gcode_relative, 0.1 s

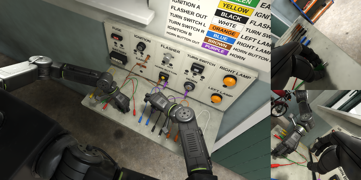R 440 -231 171, 24 44 -87, 20 85 49, 21, tips 12 22 104, 20 56 105, 5 56 105, -8 33 56, -18 33 50. L 414 -90 13, 0 0 -100, 8 100 0, 16, tips 13 -25 105, 20 -53 106, 6 -53 106, -9 -33 55, -18 -32 50. Base. Camera 82 -361 868, 47 27 -84, 49 -87 -1

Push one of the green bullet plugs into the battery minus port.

T1 G91 G1 X0.0 Y0.0 Z0.0 A0.0 B0.0 C0.0 S21.9
T2 G91 G1 X0.4 Y0.8 Z-0.5 A0.0 B0.0 C0.0 S0.0
T2 M100 (thumb) 0.1 -2.8 0.1
T2 M100 (index) 0.1 3.0 0.1
T2 M100 (middle) 0.0 2.6 0.1
